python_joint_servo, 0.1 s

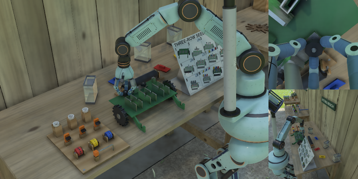R joints -48 39 82 -7 54 37, 371 432 93, -1 0 -100, 97 25 -1, 28, tips 0 -22 146, 22 9 147, -17 11 146. Torso joints 264. Base. Camera -803 1301 1054, 66 -52 -55, -64 -77 -4
arm.servo_j([-0.838, 0.675, 1.428, -0.125, 0.949, 0.653])
arm.gripper.move(0.028)
arm.move_thumb(0.000, -0.022, 0.146)
arm.move_index(0.022, 0.009, 0.147)
arm.move_middle(-0.017, 0.011, 0.146)
torso.move(0.264)
base.move(0.000, 0.000, 0.000)

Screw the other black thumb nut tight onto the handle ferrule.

arm.servo_j([-0.839, 0.676, 1.426, -0.126, 0.951, 0.653])
arm.gripper.move(0.035)
arm.move_thumb(0.000, -0.026, 0.146)
arm.move_index(0.025, 0.012, 0.147)
arm.move_middle(-0.021, 0.013, 0.146)
